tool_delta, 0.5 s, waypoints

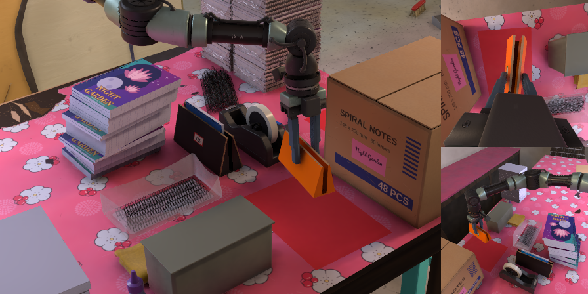R 138 770 1158, 5 99 -13, -92 0 -39, 32. Camera 940, -2 54 84, 100 4 0

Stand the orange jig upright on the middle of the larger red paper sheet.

R480472587504500476498
